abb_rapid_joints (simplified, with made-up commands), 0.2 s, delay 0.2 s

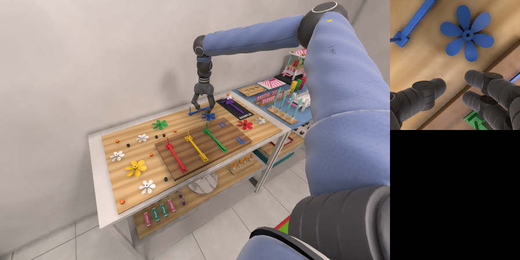R joints 112 48 -124 87 -74 16 -98, 826 -467 105, -2 0 -100, -71 -70 1, 22, tips 0 -23 176, 15 21 178, -15 21 178. Torso joints 632. Base. Head -28 41. Camera 131 -46 659, 66 -35 -66, -47 -89 0
MoveAbsJ [112.4,48.1,-124.5,87.4,-74.0,15.9,-97.9], v10, fine, tool0;
g_MoveTo 21.7;
Set_thumb [0.0,-23.0,176.3];
Set_index [15.2,21.5,177.7];
Set_middle [-15.2,20.9,177.8];
Set_torso [631.9];
Set_base [0.0,0.0,0.0];
Set_head [-27.7,41.1];

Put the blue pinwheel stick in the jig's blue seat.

MoveAbsJ [104.5,40.8,-122.0,66.0,-73.8,18.7,-78.9], v500, fine, tool0;
g_MoveTo 21.3;
Set_thumb [0.0,-22.2,176.2];
Set_index [15.2,20.8,177.6];
Set_middle [-15.2,21.0,177.7];
Set_base [-0.1,0.0,0.0];
